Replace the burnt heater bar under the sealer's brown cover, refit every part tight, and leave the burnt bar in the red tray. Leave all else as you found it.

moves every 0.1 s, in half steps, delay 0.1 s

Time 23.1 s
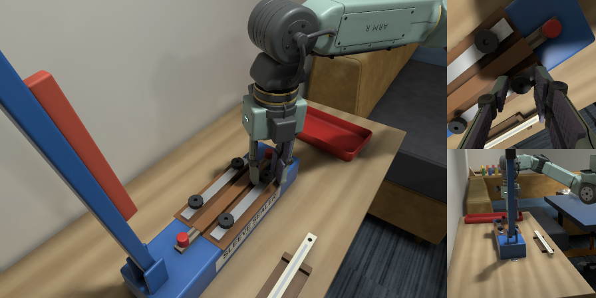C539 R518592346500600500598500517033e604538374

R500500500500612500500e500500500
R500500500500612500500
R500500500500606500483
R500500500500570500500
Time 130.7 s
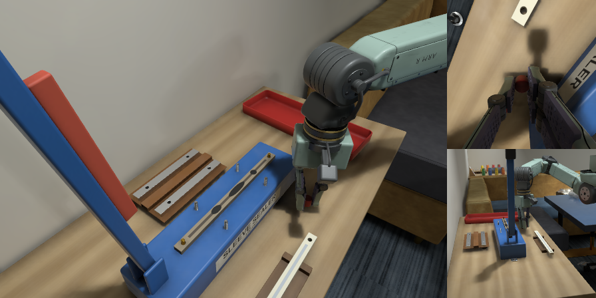C539 R539607344501600500401501516016e624541373

R500516500500522500500
hold
hold
R500502500500500500513
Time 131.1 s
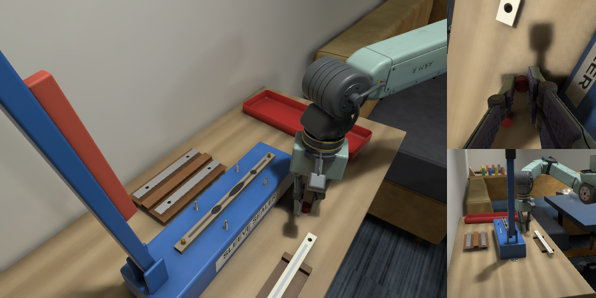C539 R539611344500600500404500529016e624542373

hold
hold
hold
hold
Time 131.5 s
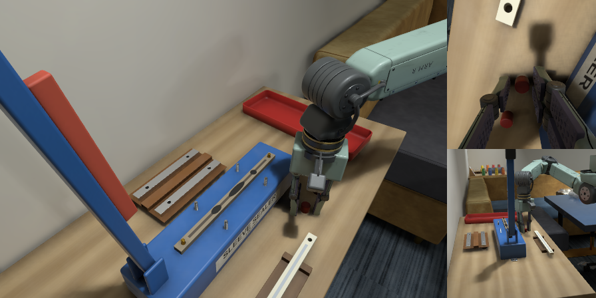C539 R539611344500600500404500530029e624542373

hold
R500484500500506500500
R498466499500514500500
R498440499500516500500e500500500
R494420499500516500500e496496500
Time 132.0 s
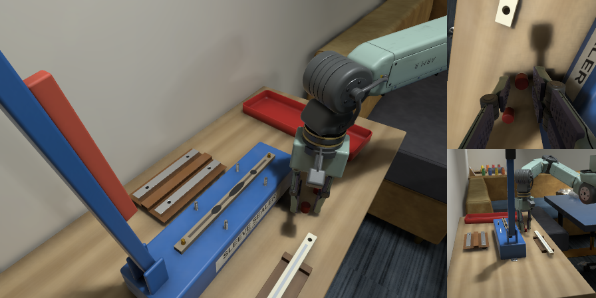C539 R538608344500600500406500534029e624540372

R478412499500516500500e478474494
R458416496500516500503e453472498
R432434491500516500500e425476501
R414462491500516500500e403492506
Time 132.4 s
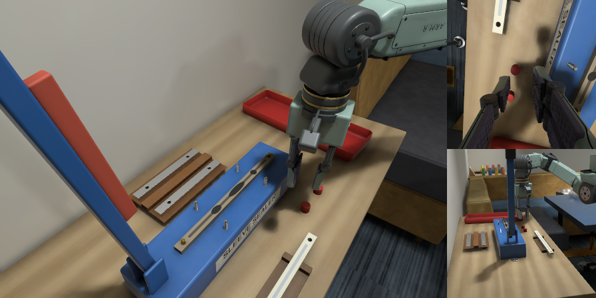C539 R534590343500600500411500545029e619537372

R401482490501516498500e389506506
R401496490500516500500e394508500
R408504489500516500500
R423508491501516503500
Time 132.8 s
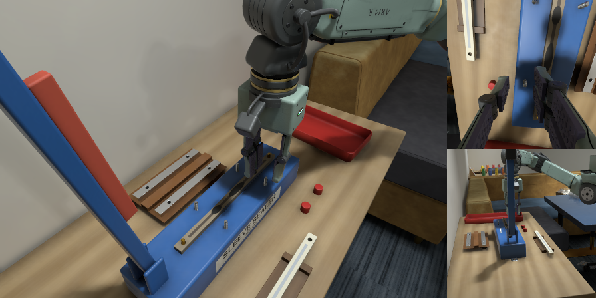C539 R514584341501600500417501555032e598536372

R452518493501510503500
R478524499
R495518502
hold
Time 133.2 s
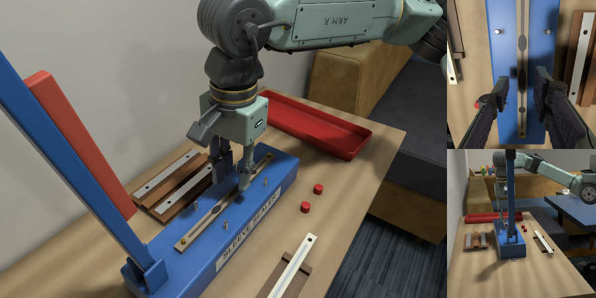C539 R503587340501600500421500562032e587537371

hold
hold
R500514500
R501530498
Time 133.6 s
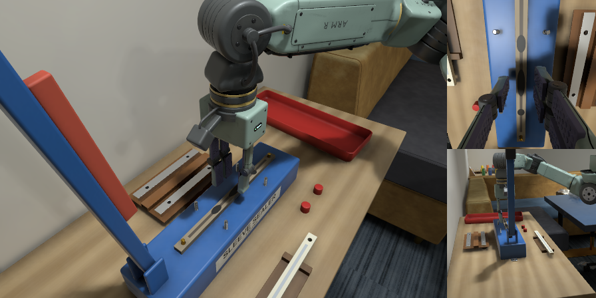C539 R503588340500600500421500561032e587537371

R502536501
R502530501500500500476
R500518500
R500508500
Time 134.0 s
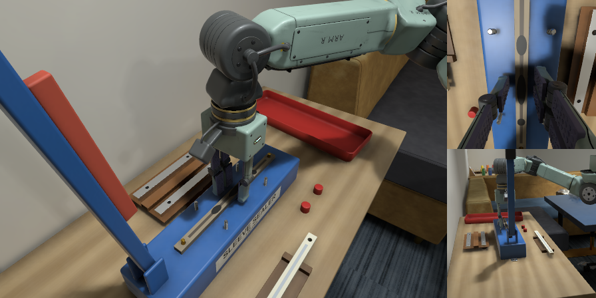C539 R503595340500600500421500561030e587540372

hold
hold
R500488500
R500476500
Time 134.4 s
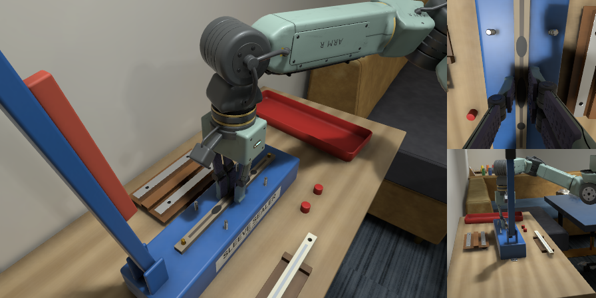C539 R503596340500600500421500561016e587540372

R500468500
R500470500
R500482500
R500494500
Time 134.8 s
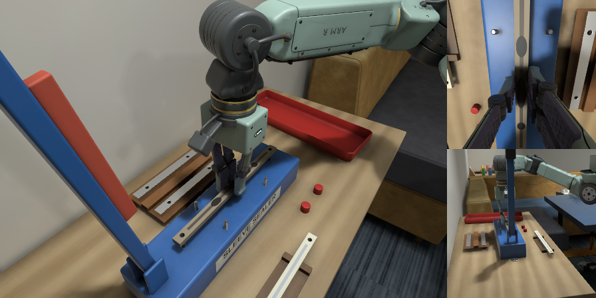C539 R503590340500600500421500561015e587538371

hold
hold
R502488501500516500500
R504476506500532500500
R515474525500538500500e515504505
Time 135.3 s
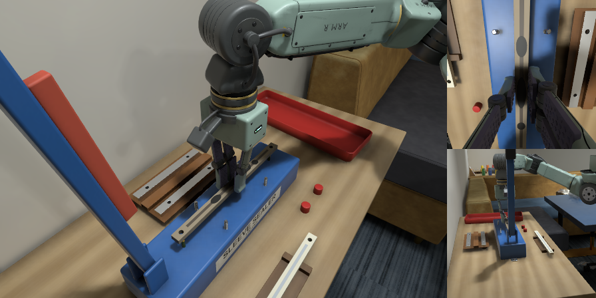C539 R503588340500600500424500565015e588537371

R528480544500538500500e532516512
R540492562500538500500e551510513
R548496573500538500500
R553500577500538500500
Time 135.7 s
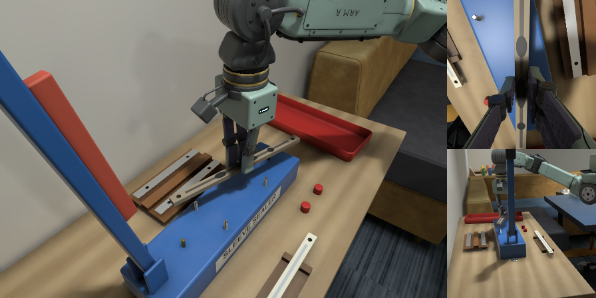C539 R508584348500600500445500584015e595537373

R550500578501536498500
R551500581501538498500
R550500578500536500500
R554500580500538500500
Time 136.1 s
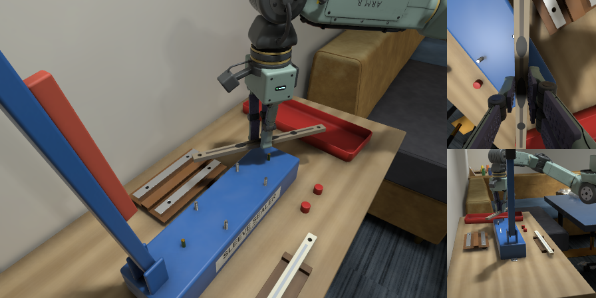C539 R519584365500600500470500596015e608538373

R552500579500538500500
R552500579501538498500
R552500579501538498500
R551500581501538498500
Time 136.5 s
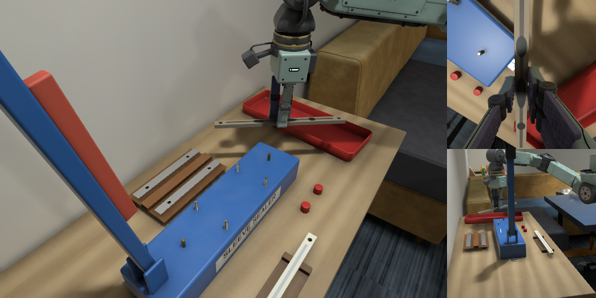C539 R530584382500600499498501600015e619538372

R550498578502536501500
R550500578502536501500
R552502579500538500500
R551514576500538500500
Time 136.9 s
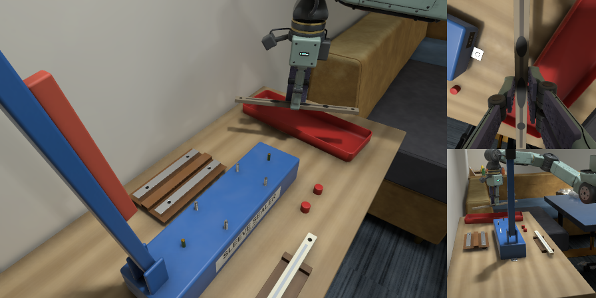C539 R541584399500600500526500597015e626538371

R545530569501538498500
R532550550501538498500
R519564531503536499500
R509554513502536501500
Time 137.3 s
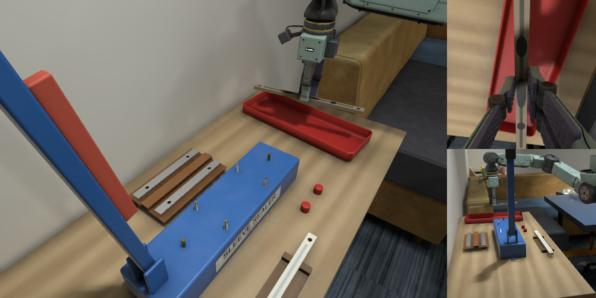C539 R551591414500600499553501585015e629541371

R503536503500536500500
R500516500500522500500
hold
hold
